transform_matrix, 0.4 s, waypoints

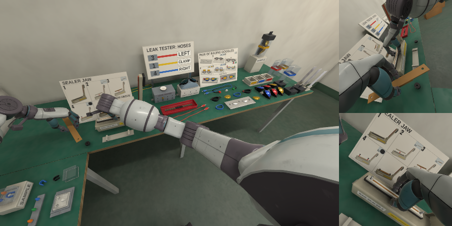R 827 6 82, 4 -2 -100, 99 -14 5, 15, tips 23 41 154, 33 77 155, 9 76 155. L 807 240 142, -1 0 -100, -30 95 1, 22, tips 21 -36 154, 35 -78 155, 9 -79 154. Base. Camera 177 -40 706, 58 -34 -74, -50 -86 0
right matrix: 0.144 0.989 0.045 0.827 0.990 -0.143 -0.015 0.006 -0.008 0.047 -0.999 0.082; gripper: 0.015; thumb: 0.023 0.041 0.154; index: 0.033 0.077 0.155; middle: 0.009 0.076 0.155
left matrix: -0.953 -0.302 -0.006 0.807 -0.302 0.953 0.004 0.240 0.004 0.006 -1.000 0.142; gripper: 0.022; thumb: 0.021 -0.036 0.154; index: 0.035 -0.078 0.155; middle: 0.009 -0.079 0.154
base: 0.000 0.000 0.000

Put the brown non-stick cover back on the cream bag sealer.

right matrix: 0.140 0.989 0.046 0.820 0.990 -0.139 -0.015 -0.001 -0.008 0.047 -0.999 0.112; gripper: 0.041; thumb: 0.022 0.026 0.154; index: 0.033 0.092 0.155; middle: 0.009 0.090 0.155
left matrix: -0.879 -0.476 0.000 0.811 -0.476 0.879 -0.001 0.201 0.000 -0.001 -1.000 0.141; gripper: 0.007; thumb: 0.026 -0.062 0.145; index: 0.032 -0.063 0.151; middle: 0.009 -0.069 0.150
